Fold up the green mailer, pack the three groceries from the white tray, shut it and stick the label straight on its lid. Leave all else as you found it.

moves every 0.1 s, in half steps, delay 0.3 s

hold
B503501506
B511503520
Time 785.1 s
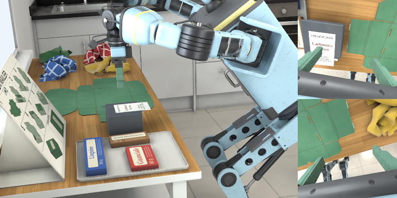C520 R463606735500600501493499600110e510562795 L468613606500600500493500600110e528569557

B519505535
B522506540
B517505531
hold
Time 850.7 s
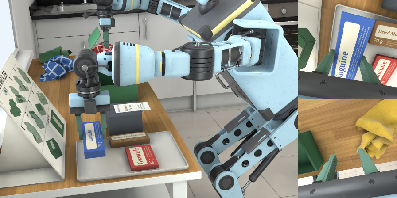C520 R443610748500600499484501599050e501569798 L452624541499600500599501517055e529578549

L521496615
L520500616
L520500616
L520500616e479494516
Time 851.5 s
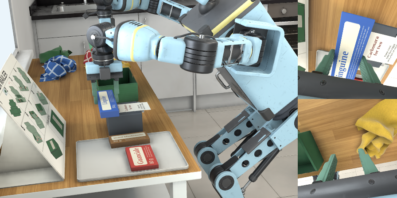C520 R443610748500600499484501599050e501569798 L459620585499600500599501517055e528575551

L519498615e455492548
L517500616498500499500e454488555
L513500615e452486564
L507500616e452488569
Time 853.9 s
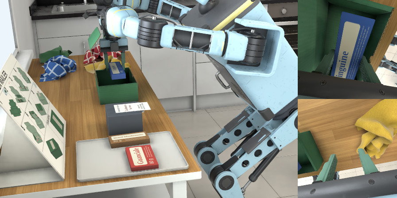C520 R443610748500600499484501599050e501569798 L457627688500600500599500517055e497575623

L500550500500500500512e500524497
L498522499e500510500
hold
hold
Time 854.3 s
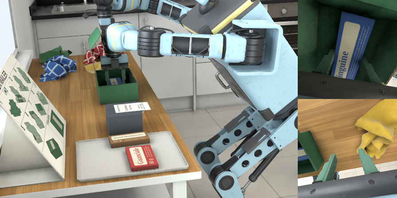C520 R443610748500600500484500599050e501569798 L457645690500600500599500517059e497584623

hold
hold
L502444501
L503390497500500500518
L505372478e505432481
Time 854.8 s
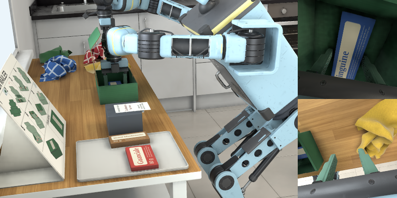C520 R443610748500600499484501599050e501569798 L457646689500600500599500517067e497584623

Re500500500 L510392454e508438457
L514432415e507458414
L520474383e509484380
L522496367e519496365
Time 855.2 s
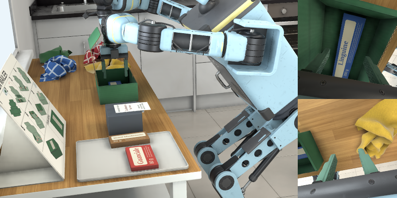C520 R443610748500600499484501599050e501569798 L458625686500600500599500517085e498572618

L522498365e527502371
L524496366e538500377
L525498367e546506382
L525500364e554508389
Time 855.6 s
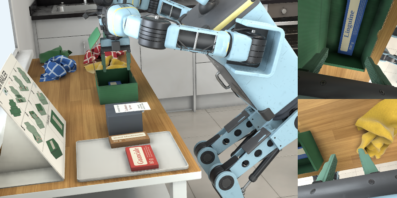C520 R443610748500600499484501599050e501569798 L462618658500600500599500517085e502569591

L524500366e562510395
L522498367e567508405
L525500367e572514411
L524500369e577516418
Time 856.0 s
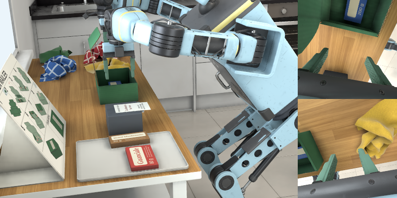C520 R443610748500600499484501599050e501569798 L467618633500600500599500517085e513571567

L525502367e580516426
L522498367e578512438
L524498369e580512445
L524498369500500500500e575514454
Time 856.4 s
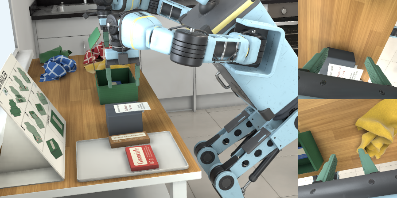C520 R443610748500600499484501599050e501569798 L472618605500600500599500517085e530574550

L525498367e576516459
L524500369e565516469
L523498370e559510476
L522498367e552508481
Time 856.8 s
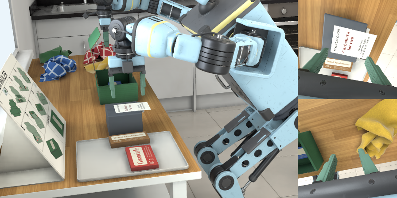C520 R443610748500600499484501599050e501569798 L477617576500600500599500517085e547577539

L524498366e544510485
L522498367e535510490
L520498376e524506494
L515500423e513500497
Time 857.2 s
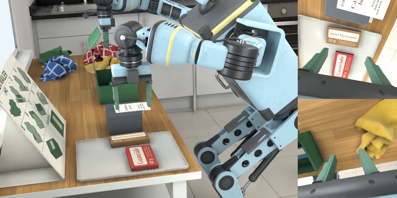C520 R443610748500600499484501599050e501569798 L483617544500600500599500517085e558579535

L505500473
hold
hold
hold
